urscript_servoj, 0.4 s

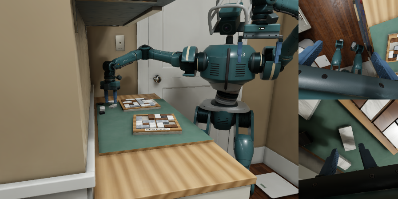R joints 62 111 -78 90 -80 76 -20, 234 -651 56, 0 0 -100, 2 100 0, 46. L joints 133 18 -111 71 -50 98 -131, 480 96 335, 0 0 -100, 0 -100 0, 110. Torso joints 351. Base. Camera 1366 -12 398, -91 -32 -25, -33 95 -1
servoj([1.0851, 1.9402, -1.3637, 1.5660, -1.3920, 1.3210, -0.3545]) # right
rq_move(149) # right
servoj([2.3233, 0.3161, -1.9357, 1.2468, -0.8726, 1.7190, -2.2910]) # left
rq_move(0) # left
set_torso([0.351])
set_base([0.000, 0.000, 0.0000])

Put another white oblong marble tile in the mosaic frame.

servoj([1.0813, 1.9422, -1.3756, 1.5764, -1.3946, 1.3049, -0.3464]) # right
set_base([0.000, 0.000, -0.0001])
